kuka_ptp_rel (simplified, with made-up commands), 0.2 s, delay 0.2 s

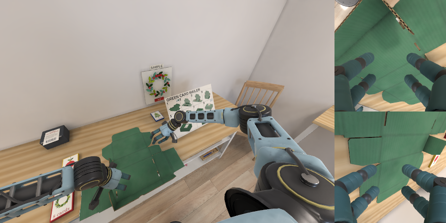R joints 73 57 -100 89 124 -37 -89, 524 -170 895, 20 66 -73, -16 75 64, 34, tips 18 -26 130, 19 24 130, -19 25 130, -19 -25 130. L joints 83 39 -105 122 63 -67 -43, 392 62 911, 19 -15 -97, 67 75 2, 45, tips 19 31 131, 19 -30 132, -19 -30 131, -19 30 131. Torso joints 751. Base. Camera 129 -41 1461, 68 -36 -64, -47 -88 0

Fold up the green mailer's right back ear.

R: PTP_REL {A1 -4.45, A2 -1.90, A3 4.03, A4 -6.33, A5 5.40, A6 -3.98, A7 -8.21}
R: GRIP(45.1)
L: PTP_REL {A1 -2.29, A2 -5.33, A3 0.86, A4 -6.81, A5 2.70, A6 -2.32, A7 9.12}
L: GRIP(45.2)
